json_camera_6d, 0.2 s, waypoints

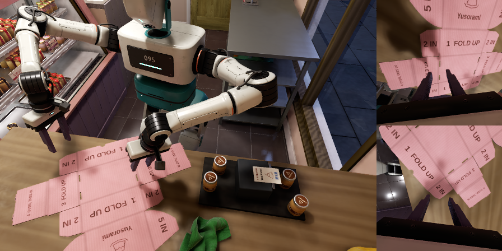R -475 65 833, -8 74 67, -42 58 -70, 58. L -167 139 795, -34 52 78, -84 21 -51, 44. Base. Camera 767, 1 -69 -73
{"right": {"position": [-0.475, 0.065, 0.833], "rotation": [0.904, 0.338, -0.262, -0.419, 0.580, -0.699], "gripper": 0.058}, "left": {"position": [-0.167, 0.139, 0.795], "rotation": [0.431, 0.825, -0.364, -0.836, 0.213, -0.506], "gripper": 0.044}, "base": [0.000, 0.000, 0.000]}

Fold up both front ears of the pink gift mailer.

{"right": {"position": [-0.486, 0.107, 0.834], "rotation": [0.674, 0.537, -0.508, -0.739, 0.488, -0.465], "gripper": 0.044}, "left": {"position": [-0.138, 0.167, 0.796], "rotation": [0.413, 0.749, -0.518, -0.884, 0.192, -0.427], "gripper": 0.044}, "base": [0.000, 0.000, 0.000]}
